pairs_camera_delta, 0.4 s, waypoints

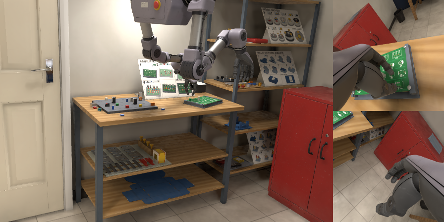R 386 -180 1749, -17 98 9, 68 5 73, 60, tips 15 9 125, 24 84 126, 5 84 125, -14 85 122, -36 84 110. L 165 -122 2269, -3 96 27, -95 -11 28, 9, tips 15 -29 125, 22 -64 126, 5 -43 74, -11 -40 66, -27 -37 59. Base. Camera 564, 6 -96 -27

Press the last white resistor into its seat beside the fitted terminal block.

R: position x=+0 y=+0 z=+1 rotation rx=+0.1 ry=+0.0 rz=+0.0 grip=+1 thumb thumb_x=+0 thumb_y=+0 thumb_z=+0 index index_x=+0 index_y=+0 index_z=+0 middle middle_x=+0 middle_y=-1 middle_z=+0 ring ring_x=+0 ring_y=+1 ring_z=+0 little little_x=+0 little_y=+0 little_z=+0 | L: position x=-15 y=-23 z=-5 rotation rx=-0.1 ry=+0.5 rz=+0.1 grip=-1 thumb thumb_x=+0 thumb_y=+0 thumb_z=+0 index index_x=+0 index_y=+0 index_z=+0 middle middle_x=+0 middle_y=+0 middle_z=+0 ring ring_x=+0 ring_y=+0 ring_z=+0 little little_x=+0 little_y=+0 little_z=+0 | base forward=+0 left=+0 turn_left=+0.0
